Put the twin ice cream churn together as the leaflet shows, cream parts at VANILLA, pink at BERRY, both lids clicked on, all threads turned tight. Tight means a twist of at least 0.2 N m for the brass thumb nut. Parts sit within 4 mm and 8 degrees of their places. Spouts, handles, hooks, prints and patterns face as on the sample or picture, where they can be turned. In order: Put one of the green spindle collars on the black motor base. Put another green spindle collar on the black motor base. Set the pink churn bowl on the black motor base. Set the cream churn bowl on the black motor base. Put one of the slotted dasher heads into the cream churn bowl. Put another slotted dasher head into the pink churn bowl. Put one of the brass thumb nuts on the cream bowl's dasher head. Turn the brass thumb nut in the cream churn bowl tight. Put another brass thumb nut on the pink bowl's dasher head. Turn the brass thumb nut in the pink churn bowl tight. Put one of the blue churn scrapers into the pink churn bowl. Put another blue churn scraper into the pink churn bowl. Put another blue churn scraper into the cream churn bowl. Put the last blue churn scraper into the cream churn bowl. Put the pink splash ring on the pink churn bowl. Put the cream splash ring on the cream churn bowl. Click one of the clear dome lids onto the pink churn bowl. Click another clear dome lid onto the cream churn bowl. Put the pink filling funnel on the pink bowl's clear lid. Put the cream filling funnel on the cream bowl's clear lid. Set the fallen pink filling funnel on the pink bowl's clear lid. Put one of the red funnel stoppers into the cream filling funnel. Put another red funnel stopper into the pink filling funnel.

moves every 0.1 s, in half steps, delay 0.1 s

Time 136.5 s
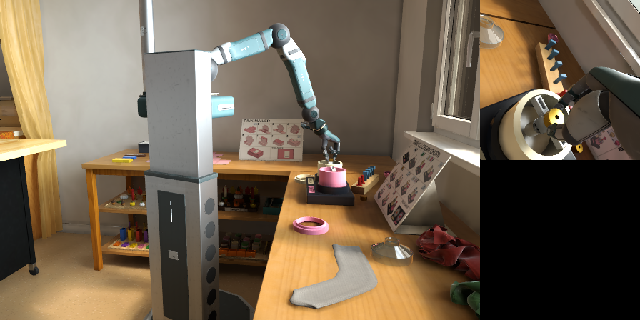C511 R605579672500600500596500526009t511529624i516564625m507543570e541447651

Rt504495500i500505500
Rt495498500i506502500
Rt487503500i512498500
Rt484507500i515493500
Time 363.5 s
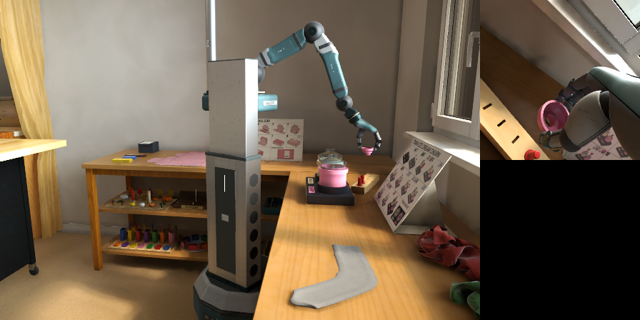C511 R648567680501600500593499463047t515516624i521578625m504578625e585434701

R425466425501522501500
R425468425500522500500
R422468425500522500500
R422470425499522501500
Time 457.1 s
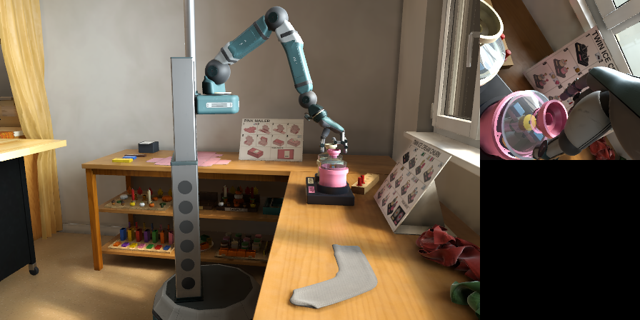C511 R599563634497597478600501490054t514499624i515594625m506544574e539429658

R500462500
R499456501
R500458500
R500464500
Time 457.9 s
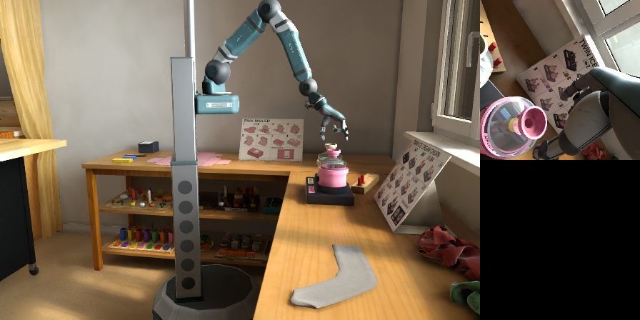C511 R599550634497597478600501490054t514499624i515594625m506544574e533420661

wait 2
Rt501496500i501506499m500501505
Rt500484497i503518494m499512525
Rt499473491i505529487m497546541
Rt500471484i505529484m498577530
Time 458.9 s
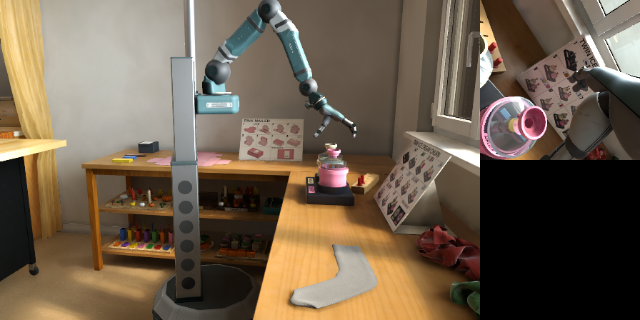C511 R599550634497597478600501490096t513465609i521629608m504628610e533420661

R503500500t502502502i500494505m500494505
R526500504503500500500t500511509i500488510m500488510
R550504510506500503500t500511509i500488510m500488510
R576510517509500502500t500510507i500487509m500488509
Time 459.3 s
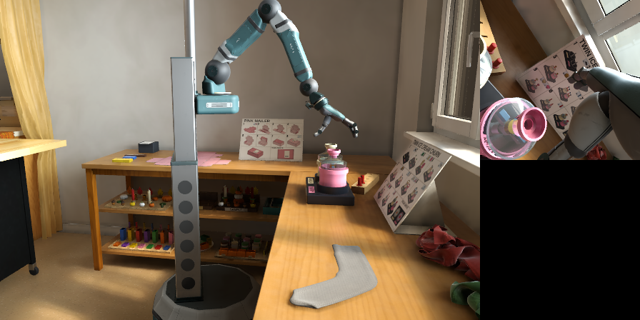C511 R603550634496598479600502490096t515470612i521622614m504622615e535422661

R592518526510500504500t500507504i500486509m500487508
R597526536510500504500i500487507m500487506
R594532542510500504500t500504502i500487505m500487503
R587538549510500504500t500504502i500488502m500488501
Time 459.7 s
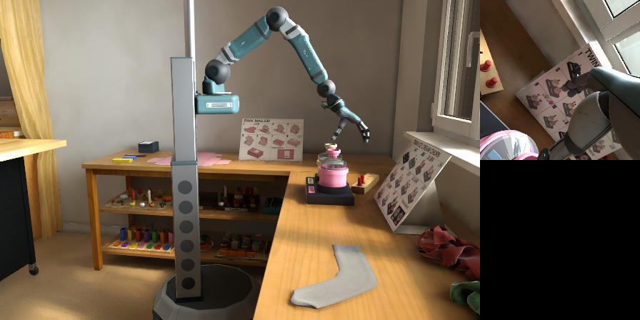C511 R621555641493599486599506491096t515479618i521607624m504607625e545433663

R579544558510500504500t500507504i500491501m500487500
R568550564510500504500t500508504i500488500m500487500
R559556569509500505500t500511504i500488500m500487500
R547564570509502505500t500512503i500488500m500488501
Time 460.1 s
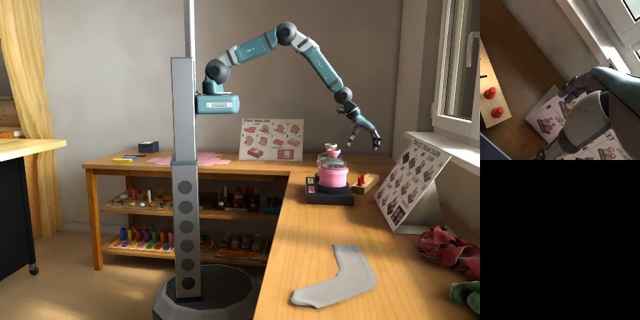C511 R637565653489599494599511491090t515487622i521592626m504591625e555449669

R536570570509502505500t500510501i500489500m500488500
R526578567507500504500t500514500i500488500m500488500
R520580558506500503500t500511500i500488500m500489500
R512570543506502503500t500512500i500495500m500495500
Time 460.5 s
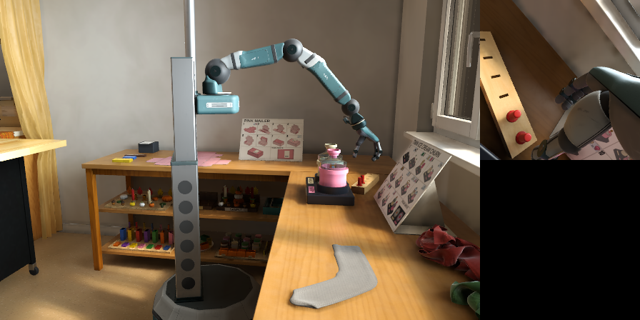C511 R644581668484599499598516492060t515502624i521577626m504576625e560466674

R507552528t500512500i500496500m500497500
R504528514t500512500
Rt500512500
Rt500501500i500498500m500498500
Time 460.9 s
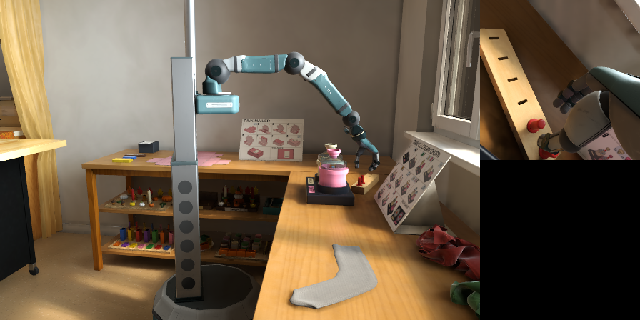C511 R646590673483599502598517491041t515516624i521572626m504572625e562473676

Rt500505499i500495499m500497499
Rt500502500i500499500m500499500
Rt501509499i500496499m500498500
Rt500501500i500502500m500501500
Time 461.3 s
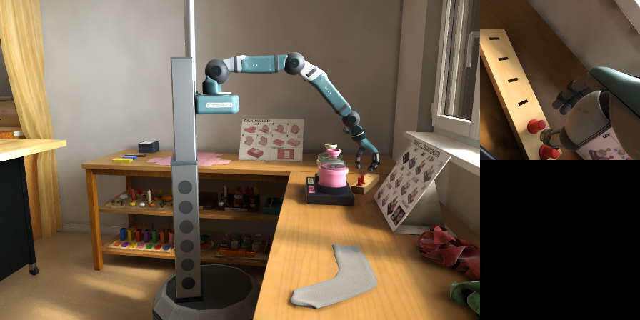C511 R646590673483599502598517491034t515521624i521569625m504570625e561473676

Rt500501500i500503500
R500502500m500502500
R497514500
R496528502
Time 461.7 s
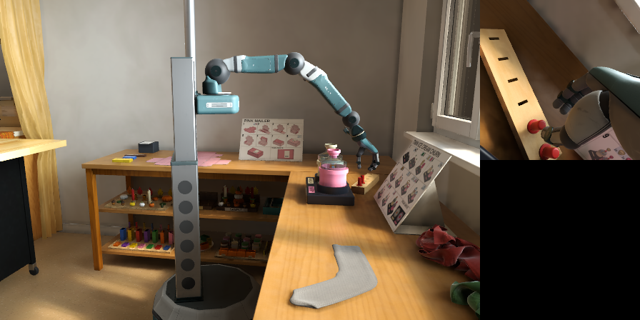C511 R646590673483599502598517491033t515522624i521571625m504571625e562474676

R496536502499498501500
R494536500
R496530499500500500500
R496526499
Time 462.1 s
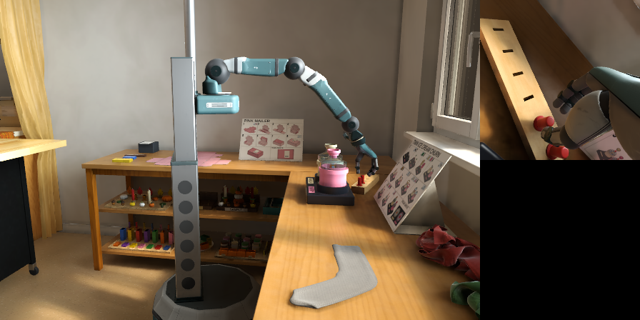C511 R645598673482598501598518492034t515522624i521571625m504571625e562480676

R497516500
hold
hold
hold
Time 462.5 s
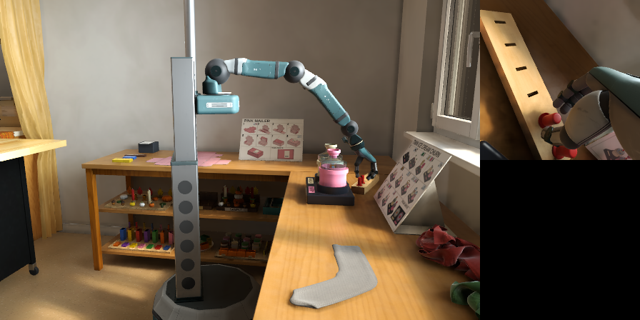C511 R644600673483598501598517492034t515522624i521571625m504571625e562482676

Rt500505500i500496500m500496500
hold
Ri500496500m500496500
Rt500504500i500496500m500496500
Ri500496500m500496500
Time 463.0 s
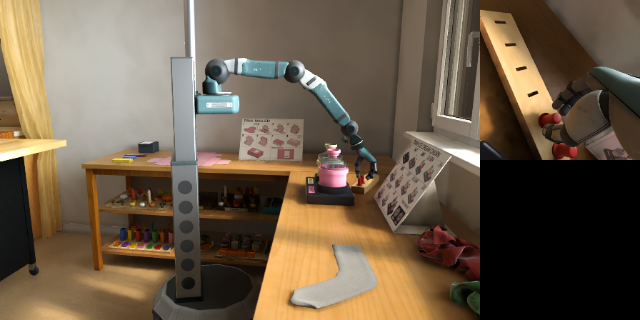C511 R644600673483598501598517492025t516527624i521567625m504567625e562482676

Rt499503500i500496500m500496500
Rt499503500i500496500m500496500
Rt500503500i500496500m500496500
Rt500504500i500496500m500496500
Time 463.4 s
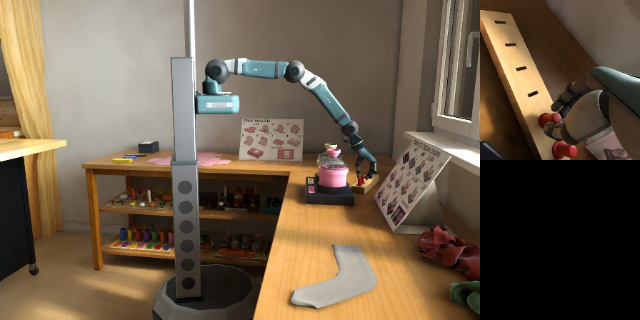C511 R644600673483598501598517492017t515531624i521562625m504562625e562482676

Rt500504500i500496500m500496500
Rt500504500i500495500m500495500
Rt500499500i500501500m500495500
Ri500501500m500495500
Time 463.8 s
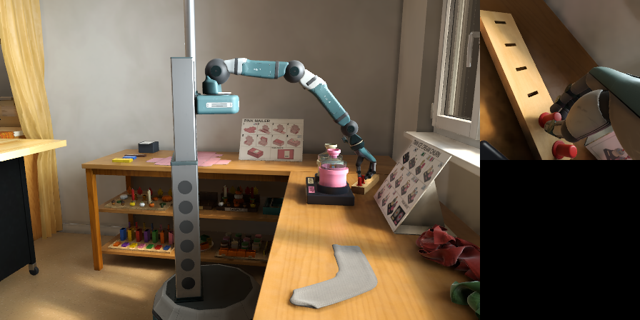C511 R644600673483598501598517492011t515533625i521559626m504557625e562482676

Rt500505499i500497499m500500499
Rt501511497i500493498m500500499
hold
R500486500t501510497i500494498m500498499
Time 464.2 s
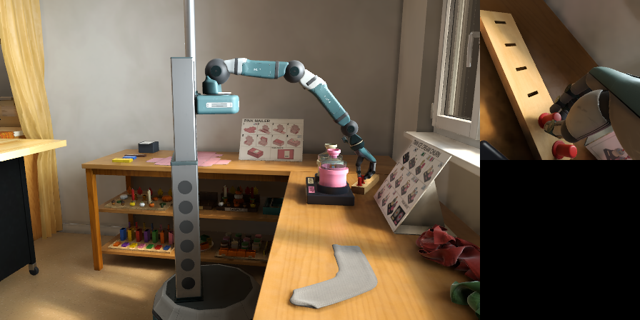C511 R644600673483598501598517492009t515534624i521559625m504557625e562482676

R500462500i500493498m500497499
R500434500
R497410500i499493498
R492398500
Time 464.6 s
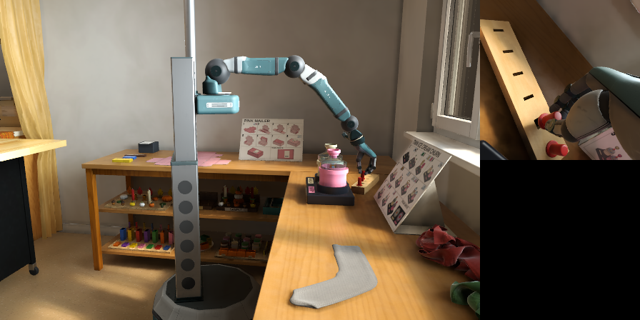C511 R644590673483599501598517492008t515534624i522559626m504557625e561469676

R484396499t501510497i499492497
R477396498t501511497i499491497
R470398497t501512496i499490496m500497498
R459402498501502501500
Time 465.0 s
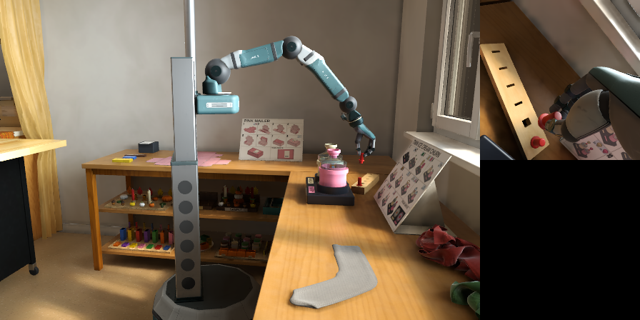C511 R640568673483599501598517492008t515535624i521559626m504556625e555448676

R448410498
R436420499501502501500
R423432498
R411452498501502501500
